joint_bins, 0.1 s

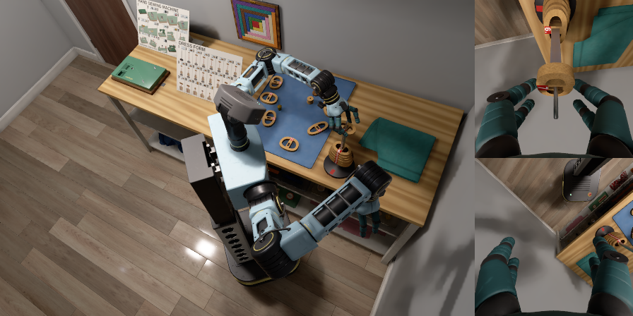R joints 15 134 11 108 -40 99 111, 332 -342 491, 0 0 -100, 0 100 0, 112, tips 19 -66 131, 19 66 131, -19 66 131, -19 -66 131. L joints 83 48 -71 116 -94 69 101, 483 50 331, 32 -50 -81, 84 54 0, 48, tips 19 34 131, 19 -30 131, -19 -39 131, -19 40 131. Torso joints 758. Base. Camera 40 -663 1504, -1 53 -85, 96 -25 -16

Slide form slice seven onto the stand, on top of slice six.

128 128 128 128 128 128 128 255 128 128 128 128 128 128 128 128 128 128 128 128 123 129 125 130 123 123 128 75 128 128 128 128 128 128 128 128 128 128 128 128 128 128 128 128
